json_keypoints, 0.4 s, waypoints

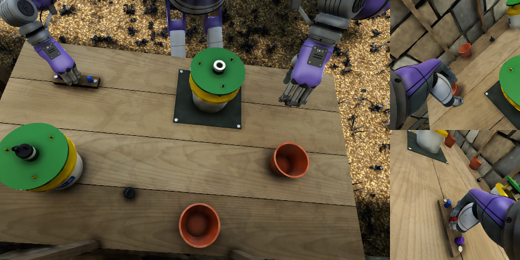R 259 -504 40, 0 0 -100, 84 54 0, 11, tips 15 32 124, 21 58 126, 4 58 125, -13 59 122. L 519 90 241, 0 0 -100, -90 44 0, 44, tips 15 -17 124, 21 -76 125, 4 -76 125, -12 -77 122. Base. Camera 781 -251 751, -34 15 -93, 19 98 9
{"right": {"points": [259.3, -503.7, 159.6, 245.9, -512.4, 39.6, 272.1, -495.5, 39.5], "thumb": [15.0, 31.9, 124.1], "index": [21.0, 58.1, 125.6], "middle": [4.0, 58.0, 125.3], "ring": [-12.5, 58.6, 121.7]}, "left": {"points": [519.0, 90.1, 360.6, 490.8, 103.8, 240.5, 547.9, 75.7, 240.7], "thumb": [14.6, -17.2, 124.4], "index": [20.6, -75.9, 125.5], "middle": [4.5, -75.7, 125.2], "ring": [-12.4, -76.8, 121.8]}, "base": [0.0, 0.0, 0.000]}

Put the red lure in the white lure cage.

{"right": {"points": [259.4, -503.6, 164.8, 250.7, -509.3, 44.8, 267.5, -498.4, 44.8], "thumb": [15.0, 35.8, 124.1], "index": [21.1, 52.8, 124.7], "middle": [3.9, 54.7, 125.2], "ring": [-12.5, 50.1, 121.7]}, "left": {"points": [519.0, 90.3, 360.4, 490.6, 104.0, 240.3, 547.9, 75.8, 240.5], "thumb": [14.6, -17.3, 124.4], "middle": [4.5, -75.8, 125.2], "ring": [-12.3, -76.4, 121.8]}, "base": [-0.1, -0.1, 0.000]}
